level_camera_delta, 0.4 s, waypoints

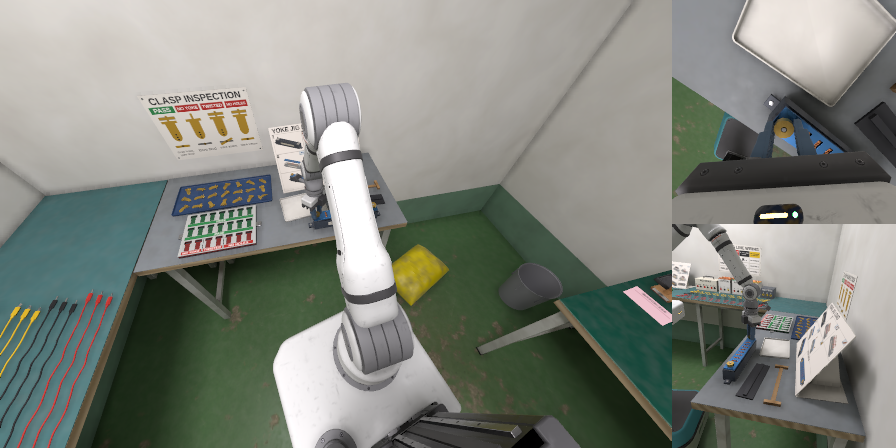R -80 693 627, 0 100 0, 54 0 84, 27. Camera 766, 0 77 64, 100 0 0

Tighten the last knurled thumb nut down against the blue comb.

R500500499499555500515
